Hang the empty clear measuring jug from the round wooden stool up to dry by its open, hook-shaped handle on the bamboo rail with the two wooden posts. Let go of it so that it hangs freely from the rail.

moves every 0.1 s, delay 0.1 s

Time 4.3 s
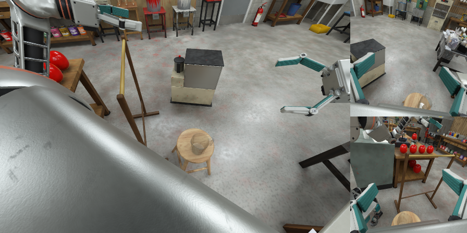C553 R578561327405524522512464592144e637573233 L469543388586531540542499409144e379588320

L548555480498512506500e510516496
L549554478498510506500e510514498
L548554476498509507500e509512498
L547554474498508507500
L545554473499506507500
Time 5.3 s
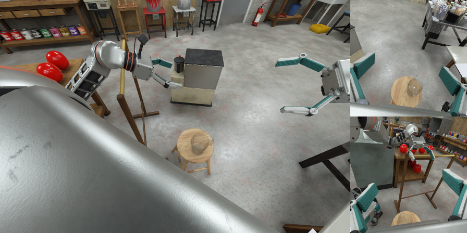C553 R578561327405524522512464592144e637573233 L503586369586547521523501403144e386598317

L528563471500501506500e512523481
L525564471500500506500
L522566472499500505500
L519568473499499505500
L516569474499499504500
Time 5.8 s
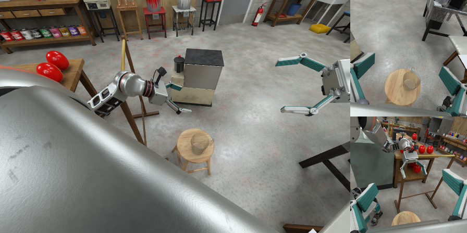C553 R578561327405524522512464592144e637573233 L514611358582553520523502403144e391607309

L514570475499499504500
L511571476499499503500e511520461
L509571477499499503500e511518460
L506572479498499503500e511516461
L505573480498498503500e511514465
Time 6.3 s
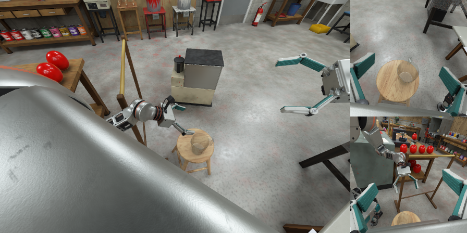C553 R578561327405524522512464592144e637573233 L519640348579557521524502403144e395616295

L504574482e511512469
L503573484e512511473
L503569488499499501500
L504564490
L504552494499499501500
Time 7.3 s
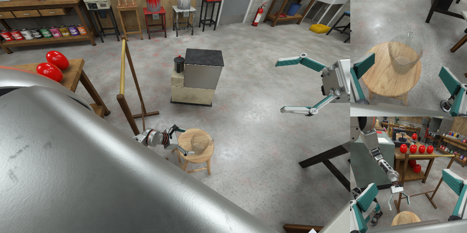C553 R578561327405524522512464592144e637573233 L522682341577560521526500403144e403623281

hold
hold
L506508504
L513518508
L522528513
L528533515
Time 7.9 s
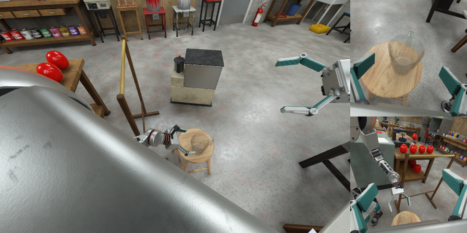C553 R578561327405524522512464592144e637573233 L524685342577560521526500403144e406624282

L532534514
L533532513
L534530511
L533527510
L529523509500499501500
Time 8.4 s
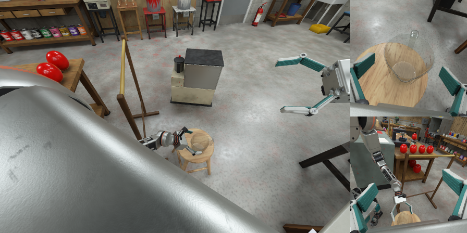C553 R578561327405524522512464592144e637573233 L537698348577560521526500403144e420628289

L524519507
L516512504
hold
hold
L500501500500500500460
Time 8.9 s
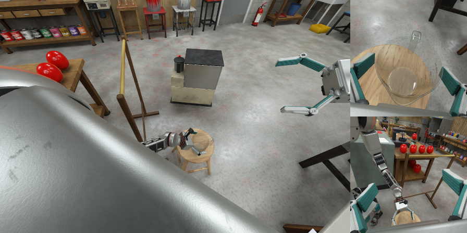C553 R578561327405524522512464592144e637573233 L545704349577560521526500404144e431629293

L500501501500500500460
L499500501500500500460
L500500501500500500460
L500500500500500500490
L500500500500500500490
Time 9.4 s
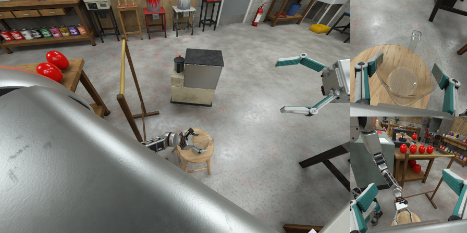C553 R578561327405524522512464592144e637573233 L545704350577560521526500404115e432629293

L500498500500500500490
L499491500
L499481499
L497469496500500499500
L495460494501500498500
L493457493501500497500
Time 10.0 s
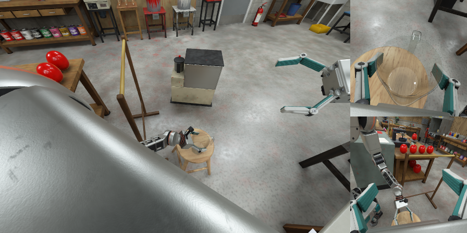C553 R578561327405524522512464592144e637573233 L545698349577560521526500404115e430629291

L492459493501500496500
L493465494
L494473496501500497500
L497483497
hold
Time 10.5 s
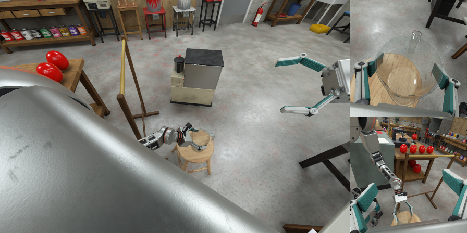C553 R578561327405524522512464592144e637573233 L542683347579557522527500404115e421628286

hold
hold
hold
L494489498500500499500
L488477497500499498500
L481461497500498496500
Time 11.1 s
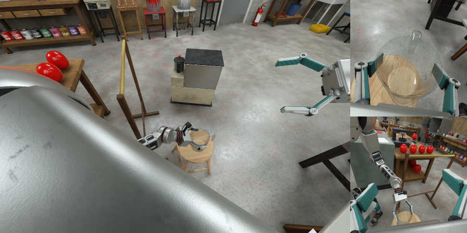C553 R578561327405524522512464592144e637573233 L541681346580556522527500404115e420628286

L477449497500498496500
L474440500499498496500
L473434503499499497500
L474431507499499497500
L474430510
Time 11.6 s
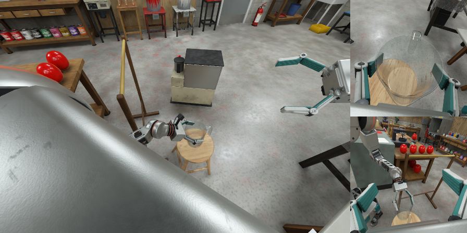C553 R578561327405524522512464592144e637573233 L531659346581553524529498404115e409625283

L475431512499500499500e475485520
L474432514499501500500e476483527
L474432516
L473433517499502501500
L473433519499502501500
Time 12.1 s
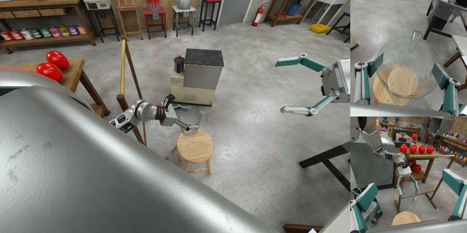C553 R578561327405524522512464592144e637573233 L520632352582553523529496404115e399619291

L471434521499502502500
L470435522499502502500
L468437524499502503500e479464542
L466438525499503502500e480463538
L463440526499503502500e480462533
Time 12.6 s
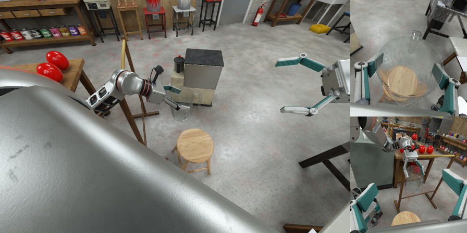C553 R578561327405524522512464592144e637573233 L508606360581556520527496404115e389607309

L460442526500503502500e479461527
L458444526500502502500e479461522
L454447526501502502500e479463515
L451450527e480466510
L446454526501502501500e480471503
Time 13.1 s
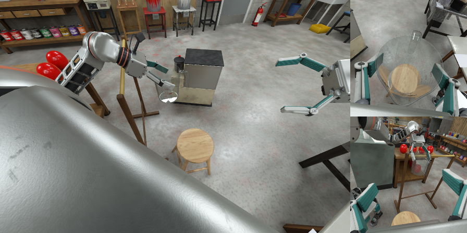C553 R578561327405524522512464592144e637573233 L492584371579558517524496403115e381591319

L443459525e482475499
L439464523501501500500e483481493
L436470522501501499500e484487489
L432476519501500498500
L430482517501500497500
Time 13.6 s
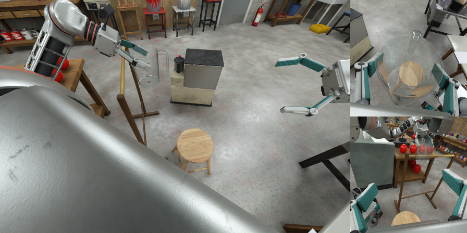C553 R578561327405524522512464592144e637573233 L466568381580558516522498402115e373582317

L428489514502499496500
L426495512502498495500
L426501509502498494500
L425507506502497493500
L426513503502497493500
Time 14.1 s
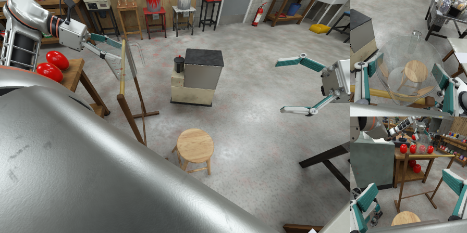C553 R578561327405524522512464592144e637573233 L440565386583552519523499403115e369583310

L428518500503496492500
L433523498503496492500e497514471
L441526497502496492500
L456527497502497493500
L471525498501497495500
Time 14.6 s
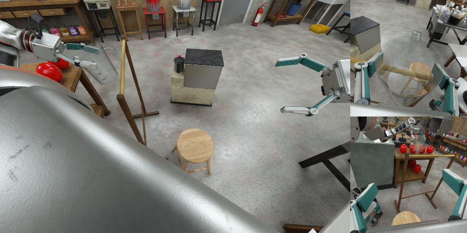C553 R578561327405524522512464592144e637573233 L412573385588540525528499404115e367588297

L485518498
hold
L498504500
L499502500
hold
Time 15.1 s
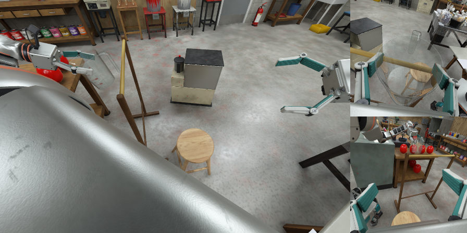C553 R578561327405524522512464592144e637573233 L408578385588538527529499404115e367590294

hold
L501510501500500498500
L502520501501500496500
L503531501501501492500
L504538501502501489500
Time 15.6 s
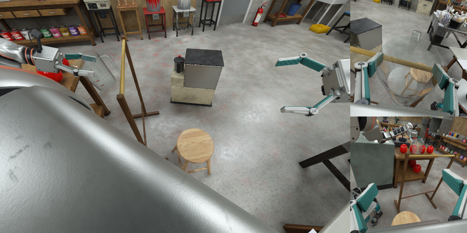C553 R578561327405524522512464592144e637573233 L408583385590535527529499404115e369593293

L504543501503500487500e521528492
L505546501503500485500e525530493
L507546502504499484500
L510543502504500483500
L512540503504500482500
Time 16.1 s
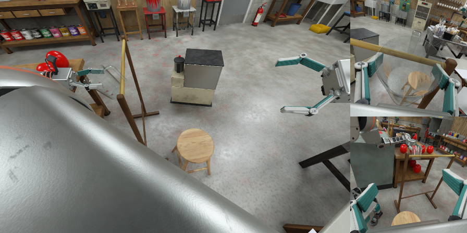C553 R578561327405524522512464592144e637573233 L411601386595514528528497404115e378604290

L513536503504500482500
L514533503503499483500
L516529503503499483500
L517526503503500484500
L517523504503500485500
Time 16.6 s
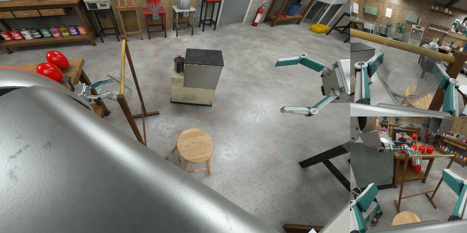C553 R578561327405524522512464592144e637573233 L417614387595489528527495404115e387612292

L515519504503500487500
L512515502502500490500
L508509501
L504504501501500497500
hold
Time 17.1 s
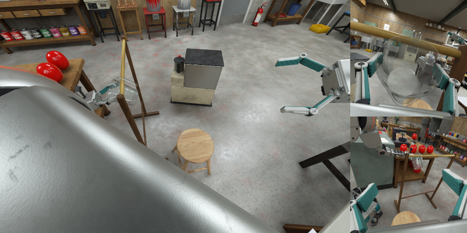C553 R578561327405524522512464592144e637573233 L421620388593476527527494404115e392614295

L500500500
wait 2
L502503500500500498500
L505506501500499497500
L508508502500499496500
L508507502500499496529
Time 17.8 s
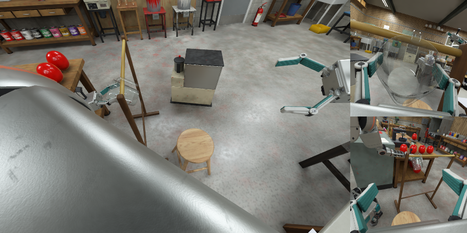C553 R578561327405524522512464592144e637573233 L422621388593474527526494404115e393615296

L506505501
hold
hold
hold
L500500500
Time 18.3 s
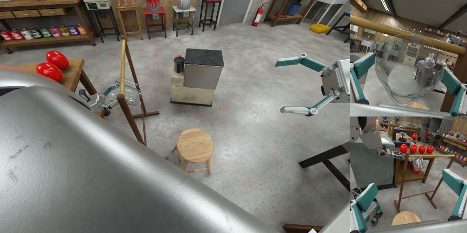C553 R578561327405524522512464592144e637573233 L424623389591471528527493404144e395616297

L499500500500500501500
L493501498499500504500
L485502495498501508500
L475504492496501512500e479488493
L468505490495501516500e472483492
L463505489494501519500e468479491
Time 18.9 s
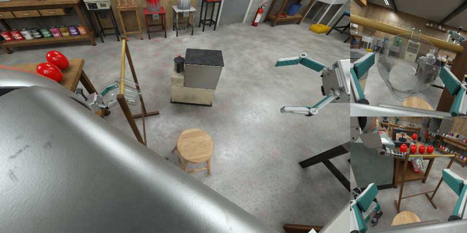C553 R578561327405524522512464592144e637573233 L420623387593478528527493404144e392614295

L461505488494502520500e465476490
L462503487494501521500e466475488
L464502487494501521500e469476485
L469498486495499522500
L473496484495499523500
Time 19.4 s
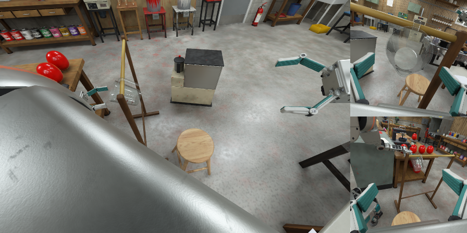C553 R578561327405524522512464592144e637573233 L405625383596506527528493404144e379605291

L477493483495498523500
L479491483495498523500
L481491484495497521500
L482492485496498519500
L486494488497498516500
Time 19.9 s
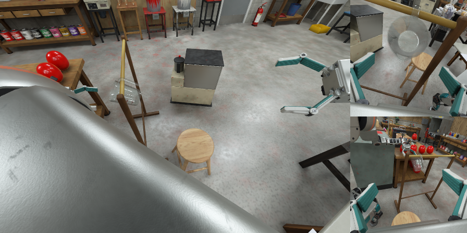C553 R578561327405524522512464592144e637573233 L395623376588538528532496405144e370598280

L489495491498499512500
L494497495498499507500
hold
L499500499
hold
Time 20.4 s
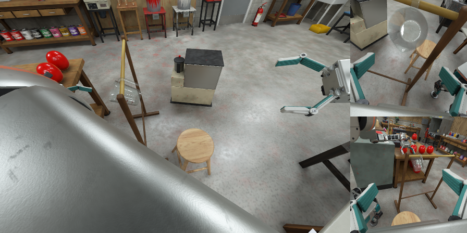C553 R578561327405524522512464592144e637573233 L391621373580552529535498406144e366593275

hold
hold
hold
hold
hold
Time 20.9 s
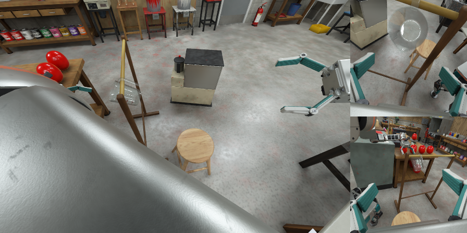C553 R578561327405524522512464592144e637573233 L391621373580552529535498406144e366593275

hold
hold
hold
hold
hold
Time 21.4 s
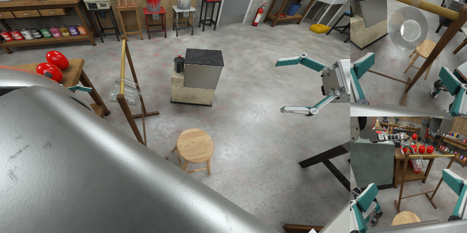C553 R578561327405524522512464592144e637573233 L391621373580552529535498406144e366593275

done
